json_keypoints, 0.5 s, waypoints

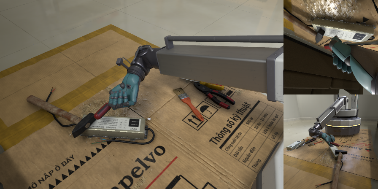R 750 155 162, -6 95 32, -31 28 -91, 0, tips 38 92 57, 18 32 75, 5 29 74, -8 26 68, -21 28 64. Camera 325 434 655, 51 -53 -68, -72 -69 0
{"arm": {"points": [757.3, 41.5, 123.9, 753.0, 152.2, 171.0, 746.9, 157.9, 152.8], "thumb": [37.6, 91.6, 57.2], "index": [18.5, 32.0, 75.3], "middle": [5.1, 29.1, 74.2], "ring": [-8.0, 26.0, 68.0], "little": [-21.1, 27.7, 64.2]}}

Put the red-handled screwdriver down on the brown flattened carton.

{"arm": {"points": [753.2, 0.3, 115.2, 763.7, 112.8, 156.9, 757.8, 118.4, 138.6], "thumb": [36.5, 91.4, 57.3], "index": [19.7, 30.9, 72.7], "middle": [5.1, 29.0, 74.1], "ring": [-8.2, 26.0, 67.6], "little": [-20.8, 27.6, 64.3]}}
